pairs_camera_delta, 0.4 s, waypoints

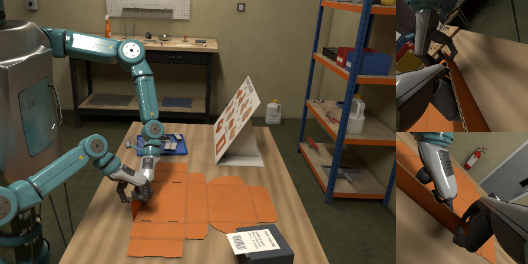R -185 217 1090, 2 93 37, 100 -2 0, 6, tips 17 32 108, 18 61 108, 6 44 73. L -174 217 1194, -3 93 37, -1 -37 93, 26, tips 16 -19 106, 16 -74 107, 6 -44 74. Base. Camera 657, 4 -93 -38

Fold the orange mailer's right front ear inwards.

R: position x=+2 y=-17 z=-7 rotation rx=+0.0 ry=-0.4 rz=-0.2 grip=+16 thumb thumb_x=-1 thumb_y=-13 thumb_z=-1 index index_x=-2 index_y=+13 index_z=-1 middle middle_x=+0 middle_y=-1 middle_z=+3 | L: position x=-1 y=+5 z=+4 rotation rx=+0.2 ry=-0.2 rz=+0.0 grip=+7 thumb thumb_x=-1 thumb_y=+2 thumb_z=+1 index index_x=-2 index_y=-9 index_z=+4 middle middle_x=+0 middle_y=+0 middle_z=+1 | base forward=+0 left=+0 turn_left=+0.0
